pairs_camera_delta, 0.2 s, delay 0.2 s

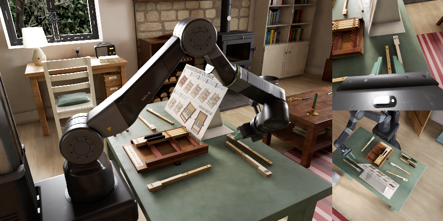R 304 107 1005, -24 40 88, 93 -17 33, 30. Base. Camera 581, -3 -92 -39

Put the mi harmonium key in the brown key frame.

position x=+3 y=+13 z=+5 rotation rx=-0.2 ry=-1.6 rz=-0.7
